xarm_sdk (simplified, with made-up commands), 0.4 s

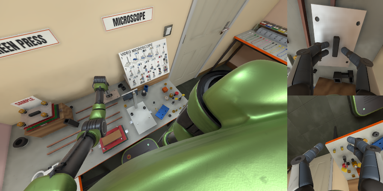R 149 -547 126, 0 0 -100, 31 95 0, 60, tips 0 -39 145, 12 38 147, -12 38 147. L 677 19 47, -16 1 -99, 99 -1 -16, 30, tips 0 24 145, 12 -23 146, -12 -23 146. Base. Camera 93 -35 818, 45 -25 -85, -49 -87 0
right.set_servo_cartesian([149.1, -547.3, 125.6, -180.0, -0.2, 161.9])
right.set_gripper_position(407)
right.move_thumb(0.0, -39.4, 145.4)
right.move_index(11.5, 37.9, 146.6)
right.move_middle(-11.5, 38.1, 146.6)
left.set_servo_cartesian([676.8, 19.3, 47.1, -170.9, -0.3, 89.6])
left.set_gripper_position(205)
left.move_thumb(0.0, 24.3, 145.4)
left.move_index(11.5, -23.0, 146.3)
left.move_middle(-11.5, -23.5, 146.1)
base.move(0.0, 0.0, 0.0)

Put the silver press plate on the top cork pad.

right.set_servo_cartesian([149.0, -547.2, 125.6, -180.0, -0.3, 161.9])
right.set_gripper_position(409)
right.move_thumb(0.0, -39.9, 145.2)
right.move_index(11.5, 38.2, 146.7)
left.set_servo_cartesian([676.4, 19.1, 37.1, -170.9, -0.3, 89.6])
left.move_thumb(0.0, 23.8, 146.1)
left.move_index(11.5, -23.2, 146.4)
left.move_middle(-11.5, -23.6, 146.2)
base.move(-0.1, 0.1, 0.0)
